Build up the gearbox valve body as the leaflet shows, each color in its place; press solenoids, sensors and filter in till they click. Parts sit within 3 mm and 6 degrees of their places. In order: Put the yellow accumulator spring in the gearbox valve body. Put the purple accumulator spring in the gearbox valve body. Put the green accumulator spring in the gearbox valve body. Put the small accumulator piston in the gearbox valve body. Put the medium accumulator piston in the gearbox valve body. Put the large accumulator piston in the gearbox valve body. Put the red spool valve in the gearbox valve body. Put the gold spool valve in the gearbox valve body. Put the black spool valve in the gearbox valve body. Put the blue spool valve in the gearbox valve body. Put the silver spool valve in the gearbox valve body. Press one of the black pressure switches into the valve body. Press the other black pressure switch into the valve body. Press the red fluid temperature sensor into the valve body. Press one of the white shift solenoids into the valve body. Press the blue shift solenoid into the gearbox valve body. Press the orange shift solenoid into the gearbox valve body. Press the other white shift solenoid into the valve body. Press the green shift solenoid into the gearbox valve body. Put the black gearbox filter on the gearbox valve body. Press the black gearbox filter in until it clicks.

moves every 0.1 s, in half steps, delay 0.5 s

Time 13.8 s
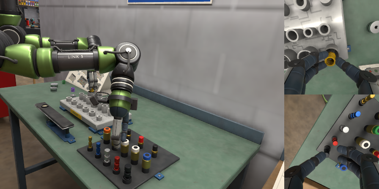C518 R487580379500600500508500600022t500480645i512519646m488519646e405523376 L436586521505600495452507587013t500515645i512485647m488485647e360524479

hold
hold
Lt500495498i500506498m500506498
Lt500498499i500502499m500502499
Lt500501500i500499500m500499500
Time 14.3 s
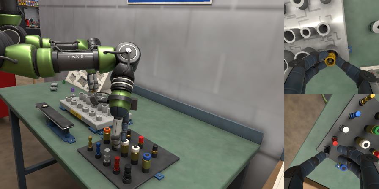C518 R487580379500600500508500600022t500480645i512519646m488519646e405523376 L436589521505600495452507587013t500515645i512485647m488485647e361524479

Lt500502500i500498500m500498500
Lt500504500i500497500m500497500
Lt500505500i500496500m500496500
Lt500508501i500494500m500494500
Lt500507501m500496500
Lt500504501i500497500
Lt500501500
L497496499
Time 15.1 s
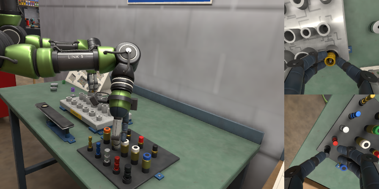C518 R487580379500600500508500600022t500480645i512519646m488519646e405523376 L436589521505600495452507587017t500517645i512483647m488482647e361524479

L497476499
L496458501
L487458516
L471472532501500502500
L451494557503500503500
